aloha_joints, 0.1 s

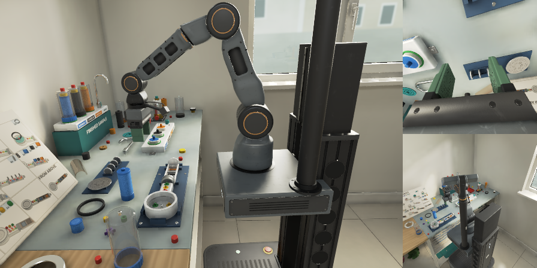R joints 7 12 114 0 54 1, 452 -47 131, 1 -1 -100, 13 99 -1, 60. Torso joints 444. Base. Camera 243 775 427, -1 -94 -35, -100 2 -4
[0.117, 0.205, 1.990, -0.006, 0.940, 0.015, 0.64, 0.444, 0.000, 0.000, 0.000]

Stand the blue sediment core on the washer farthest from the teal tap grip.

[-0.044, 0.207, 1.967, 0.003, 0.965, 0.005, 0.64, 0.444, 0.000, 0.000, 0.000]
